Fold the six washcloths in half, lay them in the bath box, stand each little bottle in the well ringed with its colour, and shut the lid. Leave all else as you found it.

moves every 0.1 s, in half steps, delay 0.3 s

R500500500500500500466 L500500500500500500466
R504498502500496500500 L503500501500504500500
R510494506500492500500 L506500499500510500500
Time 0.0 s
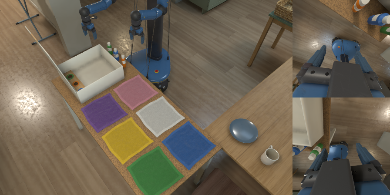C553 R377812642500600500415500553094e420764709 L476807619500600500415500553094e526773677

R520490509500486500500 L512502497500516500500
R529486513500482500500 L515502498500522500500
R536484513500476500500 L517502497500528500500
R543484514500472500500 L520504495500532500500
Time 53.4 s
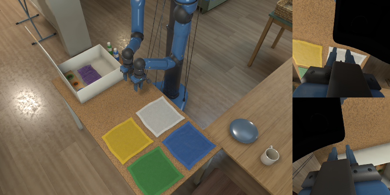C553 R462816525492599494422490438030e478783604 L482816501492600494578509562030e548787545

R533528486502502494500 L530528483502502494500
R519518493503502497500 L519518490501502496500
R508506497
hold
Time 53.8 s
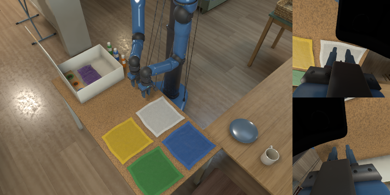C553 R475825519498600499421498439030e480782598 L494825495499600499579502561030e551787547

hold
L500500500
hold
B500506500
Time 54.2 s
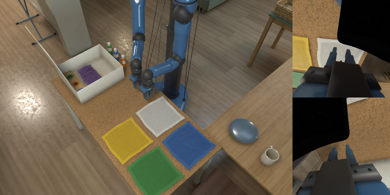C553 R478827518499600500420500440030e481781597 L497827493500600500580500560030e551787548

B500515500
B500526500
B500536500
B500543499
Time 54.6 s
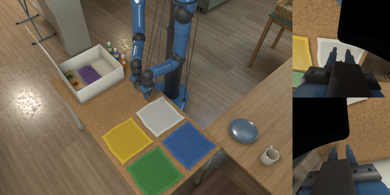C553 R478827517500600500420500440030e481781596 L497827492501600500580500560030e552787547

B500547499
B499549499
B499549499
B500545499
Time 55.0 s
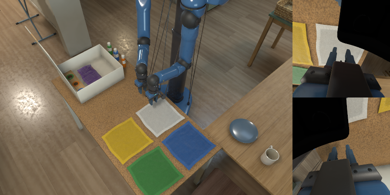C553 R489827504499600500420500440030e490781585 L508827479501600500580500560030e561787536

B500540500
B500532500
B500524500
B500514500
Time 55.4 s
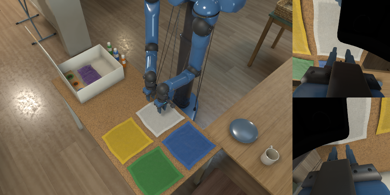C553 R503827488499600500420500440030e504781569 L521827463500600500580500560030e575787519

hold
hold
R496506507500500500530 L497506503500500500530 B500500500
R498516506500500500500 L503516497500500500500
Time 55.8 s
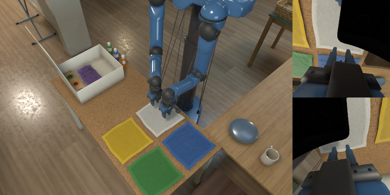C553 R509827480499600501420500440030e511781560 L528827455500600500580500560030e582787510

R499528502 L509528492
R499536502 L509536492
R498542506498500499500 L505542494
R495546509 L504544495
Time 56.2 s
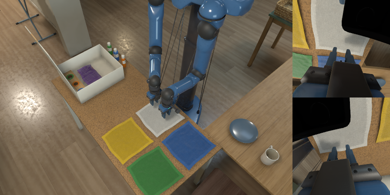C553 R508830482499600500420500440030e511782561 L527830456500600500580500560036e582787511

R496548507 L501546498
R500546503 L500548500
R501542498 L501544498
R501538498 L501538498
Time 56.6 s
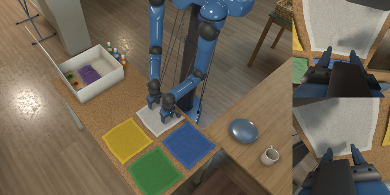C553 R507840483500600500420500440060e511782563 L529839454500600500580499560060e583787512

R500530500 L501530498
R500520500 L500520500
R500510500 L499508502
hold
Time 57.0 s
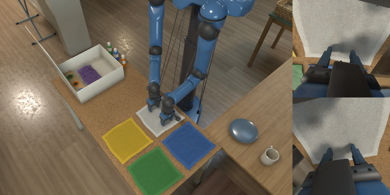C553 R507849483500600500420500440060e511782563 L529849454501600500580499560060e584787512

hold
L500502500
R500502500500500500497 L500502500500500500497
hold
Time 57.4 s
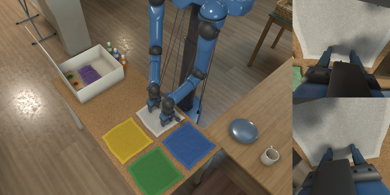C553 R507850483500600499420500440060e511782562 L529850454500600500580500560060e584787512

hold
R500504500500500500497
L500502500500500500497
R499502502500500500497
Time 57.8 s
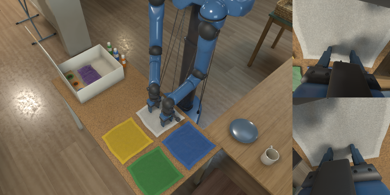C553 R507850483500600499420500440057e511782562 L529850454500600500580500560060e584787512

L500502500500500500497
R500504500501500498497
L500502500500500500497
R499502502500500500497
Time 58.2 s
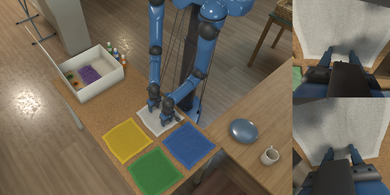C553 R507850483500600499420499440053e511782563 L529850454500600499580500560055e584787512

L500502500500500500497
R502504501500500500497
L500502500500500500497
R500502503502500501497
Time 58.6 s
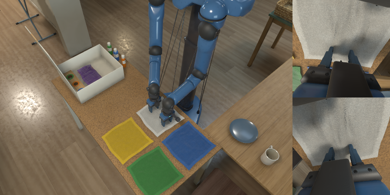C553 R507850483500600499420500440048e511782562 L529850454500600499580500560048e584787512

L500502500500500500497
R500504500501500498497
L500502500500500500497
R499502502500500500497
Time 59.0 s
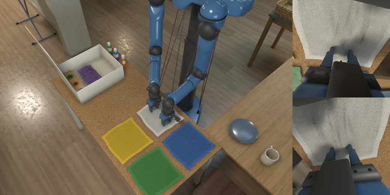C553 R507850483500600499420499440043e511782563 L529850454500600499580500560043e584787512

L501502498500500500497
R499504502500500500497
L500502500500500500497
R500502503502500501497
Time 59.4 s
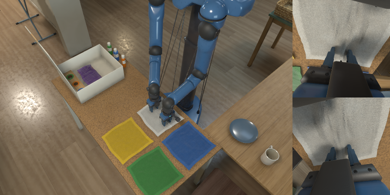C553 R507850483500600499420500440038e511782562 L529850454500600499580500560038e584787512

L500502500500500500497
R500504500501500498497
L500502500500500500497
R499502502500500500497
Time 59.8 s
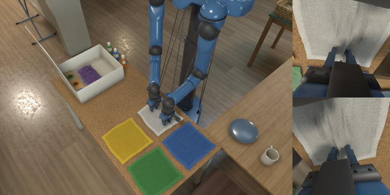C553 R507850483500600499420499440033e511782562 L529850454500600499580500560033e584787512

L501502498501500498497
R500504503500500500497
L500502500500498500497
R500504503502500501497
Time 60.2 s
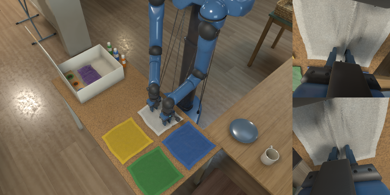C553 R507850483500600499420500440029e511782562 L529850454500600499580500559028e584787512

L501502498500500500497
R500502503501500498497
L500502500500500500497
R499504502500500500497
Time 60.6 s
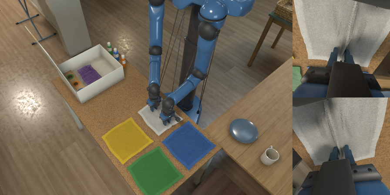C553 R507850483500600499420499440024e511782563 L529850454500600499580500560023e584787512

L500502500500500500497
R500502500502500501497
L501502498500500500497
R499504502500500500497
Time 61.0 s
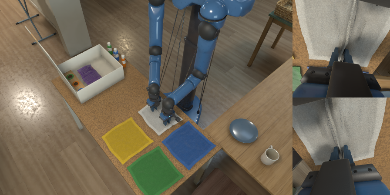C553 R507850483500600499420500440019e511782563 L529850454500600500580500560020e584787512

L500502500500500500497
R500504503501500498497
L500502500500500500497
R500504503502500501497
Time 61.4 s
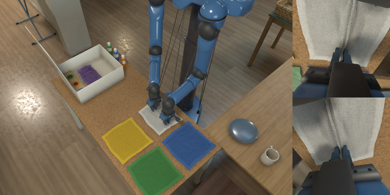C553 R507850483500600499420499440015e511782562 L529850454500600500580500560013e584787512

L500502500500500500497
hold
R502504501501500498497
hold
